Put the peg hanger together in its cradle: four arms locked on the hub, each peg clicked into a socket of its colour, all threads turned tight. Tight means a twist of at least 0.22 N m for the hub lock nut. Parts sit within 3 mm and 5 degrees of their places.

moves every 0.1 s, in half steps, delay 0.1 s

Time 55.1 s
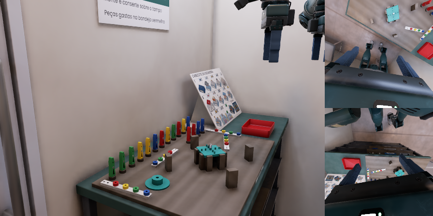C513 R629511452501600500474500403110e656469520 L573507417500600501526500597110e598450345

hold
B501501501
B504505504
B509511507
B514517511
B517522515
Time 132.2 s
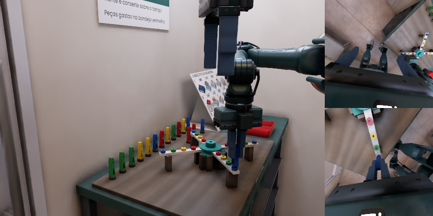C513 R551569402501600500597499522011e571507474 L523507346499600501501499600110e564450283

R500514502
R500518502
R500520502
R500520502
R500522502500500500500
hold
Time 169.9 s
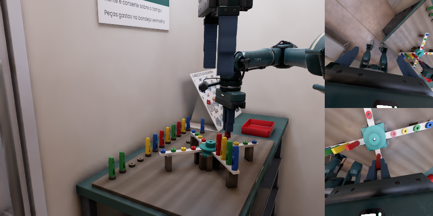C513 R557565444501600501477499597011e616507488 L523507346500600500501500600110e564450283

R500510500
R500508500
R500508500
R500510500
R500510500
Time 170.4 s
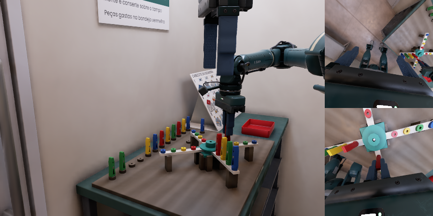C513 R557568444501600501477500597011e615507488 L523507346500600500501500600110e564450283

R500512500
R500518500
R500522500
R500526500
hold
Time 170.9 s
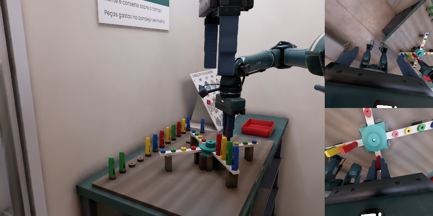C513 R557570444501600501477499597011e615507488 L523507346499600501501499600110e564450283

hold
hold
R500510502
R500502502500500498517
R500500500
R500498500500500500500
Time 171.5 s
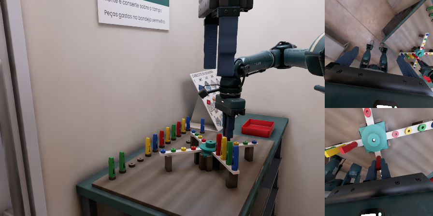C513 R557570444501600501477499597017e615507488 L523507346500600500501500600110e564450283

hold
R500496500
R500482500
R500460500
R498426504
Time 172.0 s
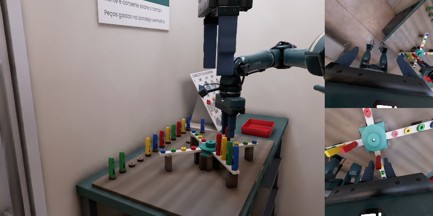C513 R557568444501600501477499597028e615507488 L523507346500600500501500600110e564450283

R494406515500496500500
R480434552500484500500
R465476591500472500500
R457508612500466500500
R456526618500466500500
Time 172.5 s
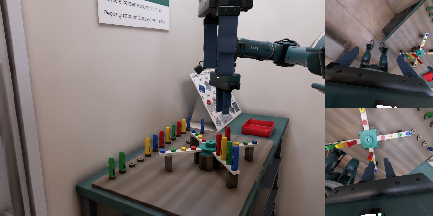C513 R553552455501600501466499594028e618506488 L523507346500600501501500600110e564450283

R456534618502466500500
R456534618502464500500
R456534618502464500500
R454534618502464500500
R454534618502464500500
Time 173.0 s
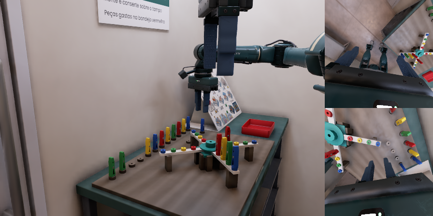C513 R541559486501600500437500578028e614507488 L523507346499600501501500600110e564450283

R456536616502466500500
R459538612502468500500e429518490
R462538598502470500500
R475534564502480500500
R489532527502492500500
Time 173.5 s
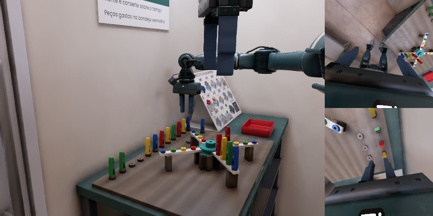C513 R529568516501600499416501555028e596512485 L523507346499600500501500600110e564450283

R497518508
R500506502
R500502500502500500500
hold
hold
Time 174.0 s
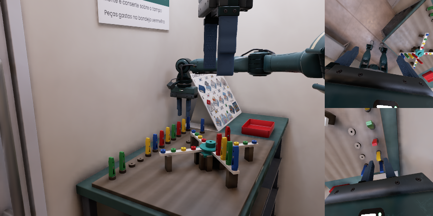C513 R528572520500600500414500552028e593514484 L523507346500600500501500600110e564450283

R500514500500502500500
R500530500500506500500
R500542500
R500546500
R500536500
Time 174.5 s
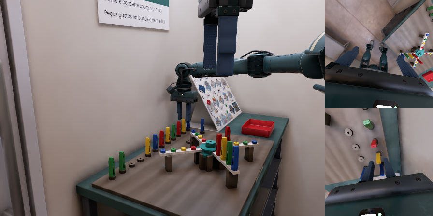C513 R528578520501600501416500554028e593515484 L523507346500600500501500600110e564450283

R500522500
R500510500
R500504500
hold
R500500500500502500472
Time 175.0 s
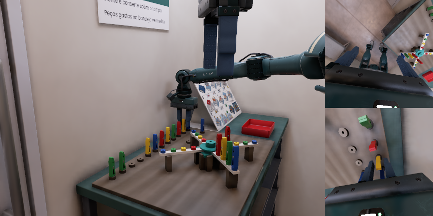C513 R528584520500600501416500554028e592517484 L523507346500600500501500600110e564450283

hold
R500500500500500500500
hold
hold
hold
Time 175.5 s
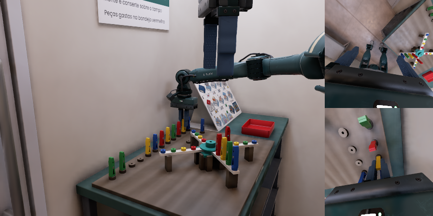C513 R528584520500600501416500554011e592517484 L523507346500600500501500600110e564450283

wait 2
R500482500
R503464492500502500500
R518458462500512500500
R536462430500520500500
R549468407500526500500
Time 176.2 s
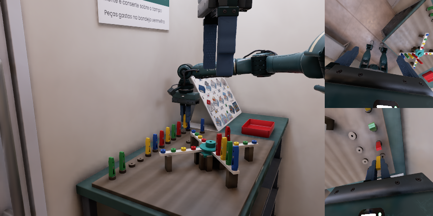C513 R530577514501600501419500559011e596515485 L523507346500600500501500600110e564450283

R552472395498532500500
R555476390498532500500
R555476390498532500500
R555476390498532500500
R555476390498534498500e542486499
